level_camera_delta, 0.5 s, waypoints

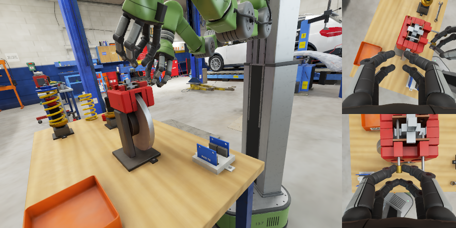R -64 71 587, -33 90 -27, -63 0 78, 6, tips 18 -10 145, 18 12 145, -18 5 145, -18 -4 145. L -91 -15 428, -44 85 30, 56 -1 83, 18, tips 18 17 147, 18 -16 147, -18 -16 146, -18 16 146. Base. Camera 331, -4 32 95, 99 11 0

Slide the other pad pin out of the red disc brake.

R546498538501501499494t500526484i500464476m500467474r500533474 L501499502500500500501t500500499i500499500m500499501r500501501 B500499500
